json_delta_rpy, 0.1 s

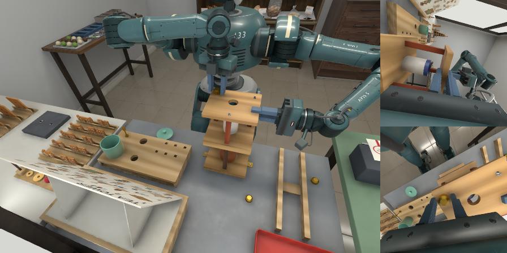R 288 21 1041, 0 0 -100, 25 97 0, 35. L 357 157 1018, -1 -100 0, 0 0 100, 12. Base. Camera 851 144 1418, -66 -28 -69, -32 94 -7

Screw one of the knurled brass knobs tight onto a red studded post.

{"right": {"rotation": {"roll": -0.2, "pitch": 0.1, "yaw": 12.6}}, "left": {"grip": 0.00}}
